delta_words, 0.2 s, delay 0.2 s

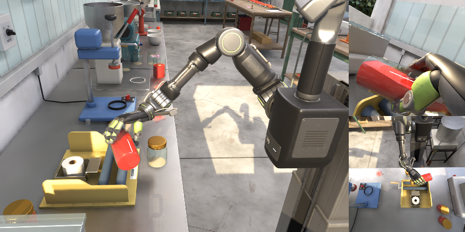R -151 484 709, -24 75 -61, -75 -54 -37, 64, tips 15 8 113, 25 89 113, 6 87 115, -12 85 111, -29 91 94. Camera 658, 1 48 88, 100 -3 0

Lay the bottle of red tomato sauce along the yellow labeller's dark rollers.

R left 30 down 27 away 33 tipnear 2 cw 16 tipright 17 close 15t503537492i499485501m500489499r500495500l500499501
